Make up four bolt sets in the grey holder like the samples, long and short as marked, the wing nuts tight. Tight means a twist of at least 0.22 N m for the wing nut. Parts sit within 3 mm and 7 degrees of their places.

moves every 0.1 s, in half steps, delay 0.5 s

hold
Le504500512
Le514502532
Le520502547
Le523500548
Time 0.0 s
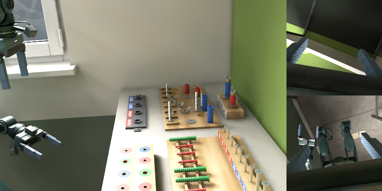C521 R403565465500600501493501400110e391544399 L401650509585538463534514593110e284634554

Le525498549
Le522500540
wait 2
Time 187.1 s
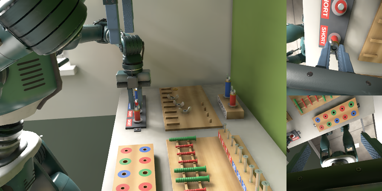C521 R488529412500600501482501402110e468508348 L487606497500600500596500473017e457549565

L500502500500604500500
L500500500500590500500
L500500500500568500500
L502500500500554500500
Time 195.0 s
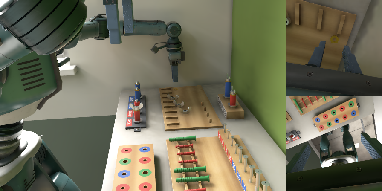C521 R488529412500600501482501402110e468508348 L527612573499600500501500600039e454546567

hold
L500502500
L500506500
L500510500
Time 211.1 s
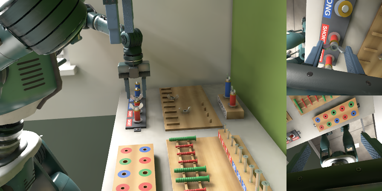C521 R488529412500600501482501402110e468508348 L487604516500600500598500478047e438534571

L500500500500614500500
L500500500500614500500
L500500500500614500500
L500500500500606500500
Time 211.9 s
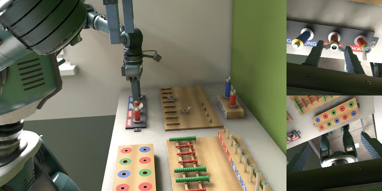C521 R488529412500600501482501402110e468508348 L487604516499600500469500405047e439533571

L500500500500500500518
hold
hold
hold
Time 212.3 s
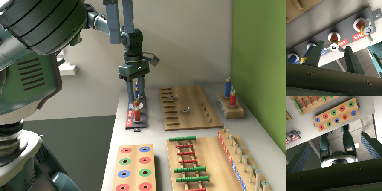C521 R488529412500600501482501402110e468508348 L487604516500600500434500425047e439533571

L500500500500492500500
L500502500500452500500
L500502500500408500500
L500502500500388500500
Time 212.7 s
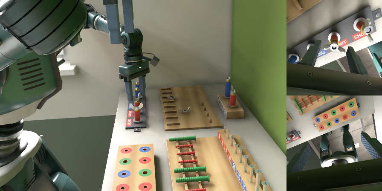C521 R488529412500600501482501402110e468508348 L487604516500600500434500425064e439533571

L500500500500382500500
L500500500500382500500
L500502500500382500500
L500502500500382500500
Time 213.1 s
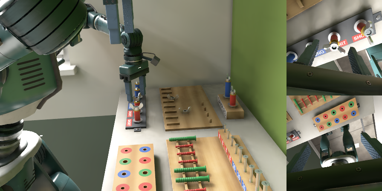C521 R488529412500600501482501402110e468508348 L487604516499600500453500412065e439533571

L500502500500382500500
L500502500500384500500
L500502500500384500500
L500502500500382500500e502510498
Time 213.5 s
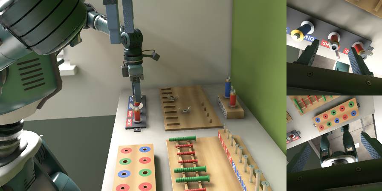C521 R488529412500600501482501402110e468508348 L487604516500600500536500407065e439533571

L500500500500382500500
L500500500500384500500
L498502500500384500500
L500502500500382500500
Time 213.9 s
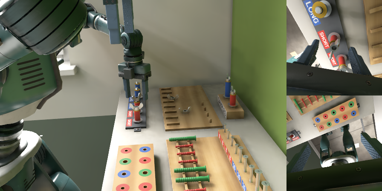C521 R488529412500600501482501402110e468508348 L487605516500600500594500466065e439533571

L500502500500382500500
L500502500500382500500
L500500500500390500500
L500500500500430500500
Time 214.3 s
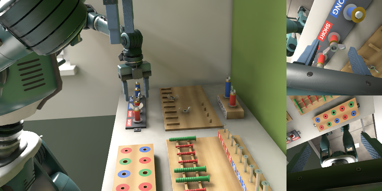C521 R488529412500600501482501402110e468508348 L487605516500600500587500550065e439534571

hold
L500500500500496500500
hold
hold
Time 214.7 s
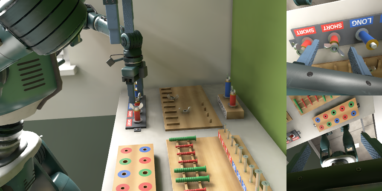C521 R488529412500600501482501402110e468508348 L487606516500600500519500598065e439534571

L500500500500502500460
L500500500500500500460
L500500500500500500460
L500500500500500500461
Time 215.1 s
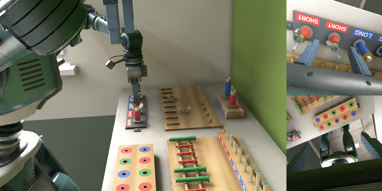C521 R488529412500600501482501402110e468508348 L487605516500600500498500600065e439534571

hold
hold
hold
hold
L500502500500508500500
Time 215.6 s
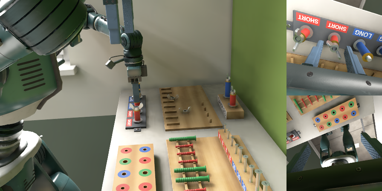C521 R488529412500600501482501402110e468508348 L487605516500600500498500600038e439534571

L500502500500548500500
L500500500500592500500
L500500500500614500500
L500500500500618500500
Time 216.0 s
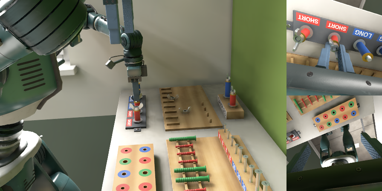C521 R488529412500600501482501402110e468508348 L487605516500600500498500600017e439534571

L500500500500618500500
L500500500500618500500
L500500500500618500500
L500500500502620500500
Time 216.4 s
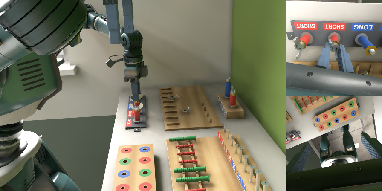C521 R488529412500600501482501402110e468508348 L487605516500600500542500591017e439534571

L500500500502620500500
L500500500500618500500e502508498
L500500500500618500500
L500500500500618500500
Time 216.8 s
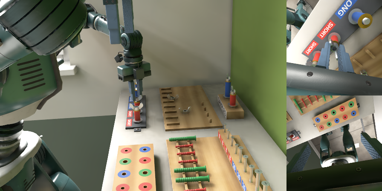C521 R488529412500600501482501402110e468508348 L487606516500600500596500528017e439533571

L500500500500618500500
L500500500500618500500
L500500500500620500500
L500500500500618500500
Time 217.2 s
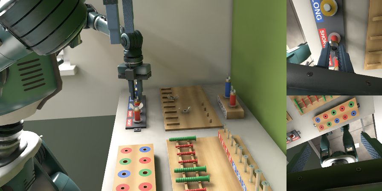C521 R488529412500600501482501402110e468508348 L487606515500600500583500444017e439534571

L500500500500618500500
L500500500500610500500
L500500500500572500500
hold
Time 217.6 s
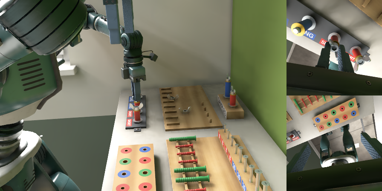C521 R488529412500600501482501402110e468508348 L487606516500600500512500401017e439534571

hold
hold
L500500500500500500540
L500500500500500500540
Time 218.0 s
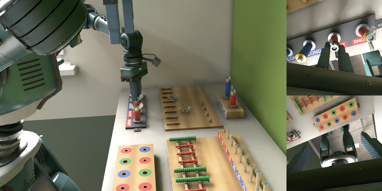C521 R488529412500600501482501402110e468508348 L487606516500600500436500423017e439534571

L500500500500500500540
L500500500500500500535
hold
hold
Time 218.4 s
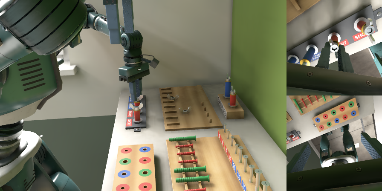C521 R488529412500600501482501402110e468508348 L487606516500600500433500426020e439534571

hold
hold
L500500500500476500500
L500500500500430500500
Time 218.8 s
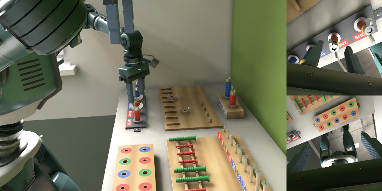C521 R488529412500600501482501402110e468508348 L487606516500600500432500426056e439534571

L500500500500396500500
L500500500500388500500
L500500500500386500500
L500500500500386500500
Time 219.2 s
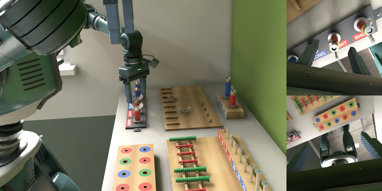C521 R488529412500600501482501402110e468508348 L487606516500600500437500422064e439534571

L500500500500384500500
L500500500500386498500
L500500500500384498500e498506502
L500500500500384500500
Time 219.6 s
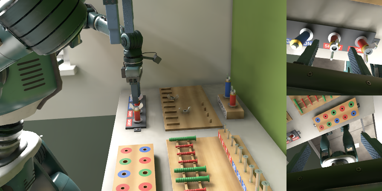C521 R488529412500600501482501402110e468508348 L487606516499600500511500401064e439533571

L500500498500386500500
L500502500500384500500
L500500500500386500500
L500500500500386500500
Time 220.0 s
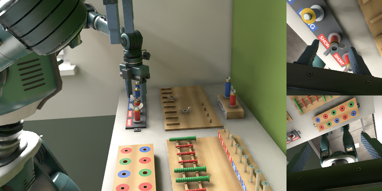C521 R488529412500600501482501402110e468508348 L487606516500600500582500443064e439534571

L500500500500386500500
L500500500500384500500
L500500500500384500500
L500500500500384500500
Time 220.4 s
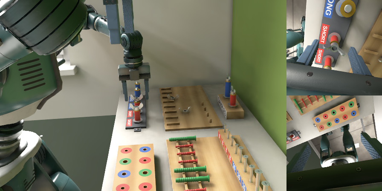C521 R488529412500600501482501402110e468508348 L487606515500600500597500523064e439534571

L500500500500384500500
L500500500500386500500
L500500500500386498500
L500500500500386498500
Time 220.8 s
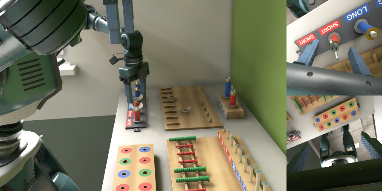C521 R488529412500600501482501402110e468508348 L487606515500600500547500588064e439534571

L500500500498384500500
L500500500498386500500
L500500500500386500500
L500500500500384500500
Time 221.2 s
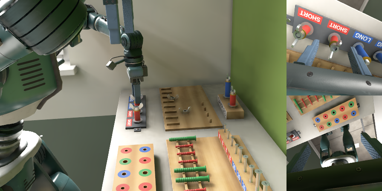C521 R488529412500600501482501402110e468508348 L487606515500600501466499594064e440534571

L500500500500384500500
L500500500500384500500e497508503
L500500500500412500500
L500500500500456500500
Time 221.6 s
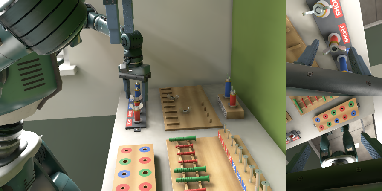C521 R488529412500600501482501402110e468508348 L487606515500600500407500537064e439534571

hold
L500500500
hold
L500500500500500500460
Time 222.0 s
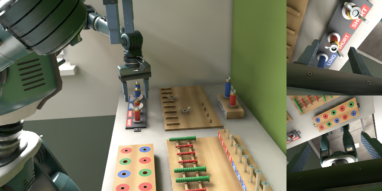C521 R488529412500600501482501402110e468508348 L487606515500600500408500461064e439535571

L500500500500500500460
L500500500500500500460
L500500500500500500460
L500500500500500500466
hold
